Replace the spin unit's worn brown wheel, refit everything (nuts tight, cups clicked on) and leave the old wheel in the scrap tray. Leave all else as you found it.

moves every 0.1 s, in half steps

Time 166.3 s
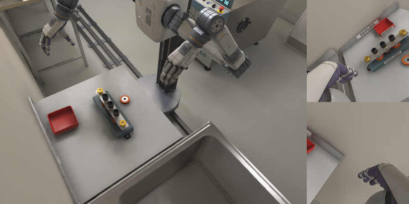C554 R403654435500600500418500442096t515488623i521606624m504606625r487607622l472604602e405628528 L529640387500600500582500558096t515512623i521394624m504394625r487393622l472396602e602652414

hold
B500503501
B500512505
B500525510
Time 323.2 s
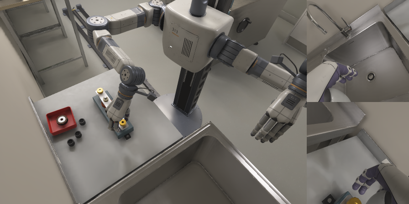C554 R477683353501600500442501419043t515515624i524574625m506574625r490541559l478540554e448636444 L599640333500600500568500573096t515512623i521394624m504394625r487393622l472396602e665652375

R492500452t500503500r500500502l501499504
R466500462499500502500t501507500r500500502l501499504
R449502493t499506500r500500502l500500502
R450502524t497507500r500500502l500500502
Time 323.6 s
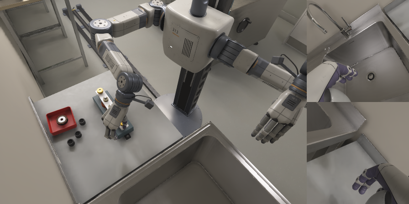C554 R473683345500600500442500419040t520519624i524574625m506574625r490541562l479539558e451636441 L600640332500600500568500573096t515512623i521394624m504394625r487393622l472396602e665652375

R468502549t494504500r500500502
R497502557t492498500r500500502
R534502538t494493501r500500502
R553502507t497492501
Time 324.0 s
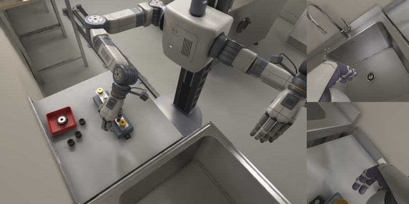C554 R472684354500600500442500419035t512524624i524574625m506574625r490541565l479539560e445636447 L599640333500600500568500573096t515512623i521394624m504394625r487393622l472396602e665652375

R546500475t501495501
R531500455t506497500
R498500452t510503500r500499501
R467500461t509509500
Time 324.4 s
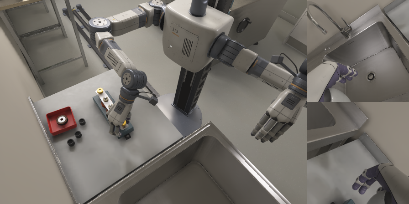C554 R478684348500600500442500418048t514511625i524574625m506574625r490541566l479539560e451636441 L599640333500600500568500573096t515512623i521394624m504394625r487393622l472396602e665652375

R448502488t504511499
R448502520t499510499
R467500548t495507499e464510541
R495502557t492499500e467506540
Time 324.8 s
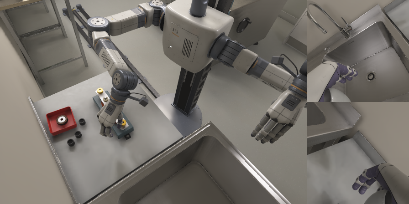C554 R470684348500600500441500419032t523527623i524574625m506574625r490540566l479539560e447637445 L599640332500600500568500573096t515512623i521394624m504394625r487393622l472396602e665653375

R531504538t492493501
R553502507t495489502
R550500476t499489502
R534500455t505492502
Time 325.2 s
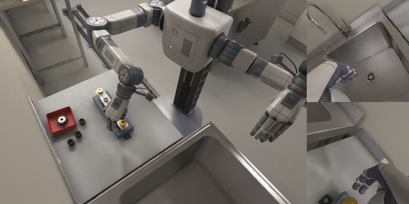C554 R476684353500600500442500419042t505517624i524574625m506574625r490540566l479539560e447637445 L599640333500600500568500573096t515512623i521394624m504394625r487393622l472396602e665653375

R499502450t510500501
R467502461t509507501
R448502488t505511500
R448500520t500512499
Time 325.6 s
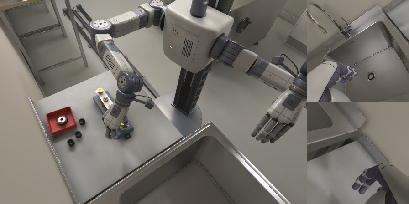C554 R474684345500600500442500419045t523514625i524574625m506574625r490540566l479539560e451637441 L600640333500600500568500573096t515512623i521394624m504394625r487393622l472396602e665653375

R465500546t494509499
R493502559t491501500
R528504541t490493501
R552504509t493488502
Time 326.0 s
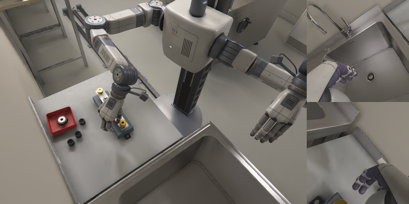C554 R471684354500600500441500419029t515530623i524574625m506574625r490540566l479539560e445637448 L599640333500600500568500573096t515512623i521394624m504394625r487393622l472396602e665653375

R551502475t497488501
R535502454t504491501
R499502450t510499501
R467500461t510507501
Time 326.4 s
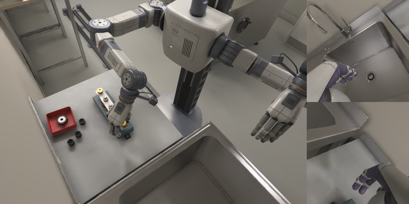C554 R478684348500600500442500418050t512509624i524574625m506574625r490540566l479539560e451637441 L600640333500600500568500573096t515512623i521394624m504394625r487393622l472396602e665653375

R446500490t505511500
R446502518t500512499
R465502546t493510499
R492502558
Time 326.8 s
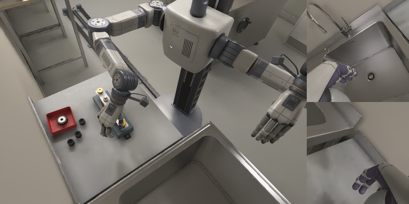C554 R470684347500600500441500419034t525525623i524574625m506574625r490540566l479539560e447637445 L600640332500600500568500573096t515512623i521394624m504394625r487393622l472396602e665653375

R527504543t489494501
R554502513t493489502
R557502484t496489502
R549500471t503491501
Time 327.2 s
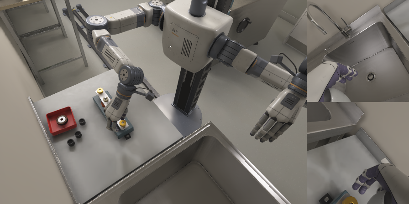C554 R477684354500600500442500419040t506519624i524574625m506574625r490540566l479539560e447636445 L599640333500600500568500573096t515512623i521394624m504394625r487393622l472396602e665653375

R541500494t507498501
R529500531t507501500
R490500554t504502500e469504539
R448498551t502503500e458510551
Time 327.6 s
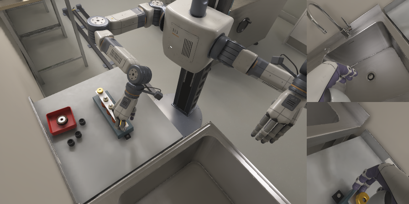C554 R483684355500600500442500419043t514517624i524574625m506576626r490540566l479539560e447636446 L599640333500600500568500573096t515512623i521394624m504394625r487393622l472396602e665653374

R439500515m500495499e474510533
R458502476e500500500
R507502449m500499500e529502461
R552498449
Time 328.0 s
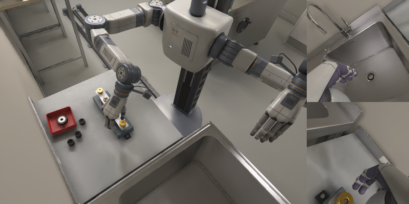C554 R474684355500600500442500419040t513519624i524574625m506574625r490540566l479539560e446637447 L599640333500600500568500573096t515512623i521394624m504394625r487393622l472396602e665653375

R563498486
R541500526t505505500
R490500551t501502500
R448500551
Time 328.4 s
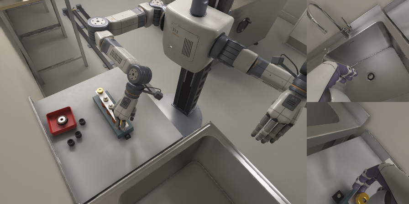C554 R482684357500600500442500419042t515520625i524574625m507578626r490540566l479539560e447636445 L600640333500600500568500573096t515512623i521394624m504394625r487393622l472396602e665652375

R438502516
R456502478m500497499
R507500449
R552500449
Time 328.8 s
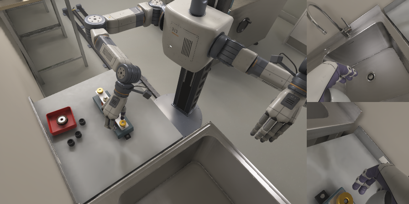C554 R474684355500600500442500419040t514519625i524574625m506573625r490540566l479539560e446637447 L599640333500600500568500573096t515512623i521394624m504394625r487393622l472396602e665652375

R561500485
R541498526t505505500m500501500
R491500552
R453500552
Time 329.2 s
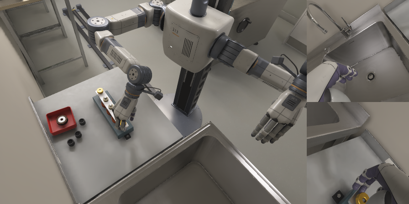C554 R482684357500600500442499418042t515520625i524574625m507579626r490540566l479539560e447636445 L599640333500600500568500573096t515512623i521394624m504394625r487393622l472396602e665652375

R459502516m499495499
R492500478
R511498470i500497500
Ri500499500
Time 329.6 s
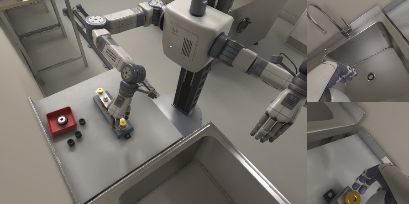C554 R478684356500600500442500419039t515520625i524574625m506574625r490540566l479539560e446636446 L599640333500600500568500573096t515512623i521394624m504394625r487393622l472396602e665652375

hold
hold
hold
hold
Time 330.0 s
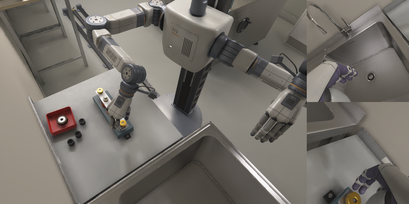C554 R478684356500600500442500419039t515520625i524573625m506574625r490540566l479539560e446636446 L599640333500600500568500573096t515512623i521394624m504394625r487393622l472396602e665652375

hold
R501502498
R501502498
hold
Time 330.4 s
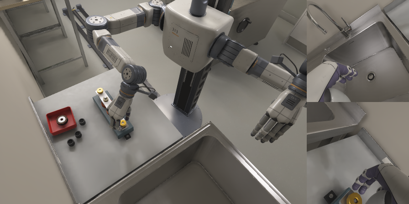C554 R478684356500600500442500419039t515520625i524573625m506574625r490540566l479539560e446636446 L599640333500600500568500573096t515512623i521394624m504394625r487393622l472396602e665652375

hold
hold
R500498500t500505500i500495500m500496500
hold
Rt500505500i500495500m500496500
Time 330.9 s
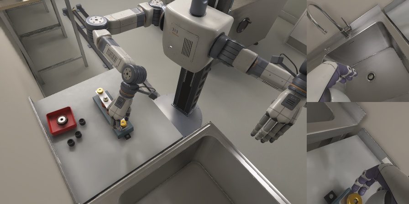C554 R478684356500600500442500419031t515524625i524569625m506570625r490540566l479539560e446636446 L599640333500600500568500573096t515512623i521394624m504394625r487393622l472396602e665652375

Rt500505500i500495500m500496500
Rt500505500i500495500m500496500
Rt499500500i500495500m500496501
Ri500494500m500496501
